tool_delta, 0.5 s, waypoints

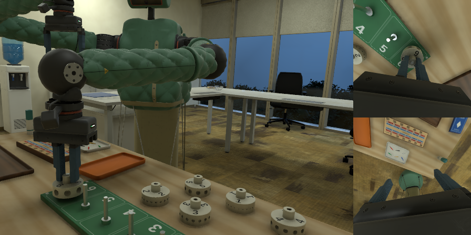R -387 -28 996, 0 100 0, -99 0 15, 110. L -214 229 545, 0 100 0, -99 0 14, 19. Camera 286, 1 18 98, 100 -4 0

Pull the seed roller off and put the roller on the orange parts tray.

R500500500500500500500 L495501444500500500481
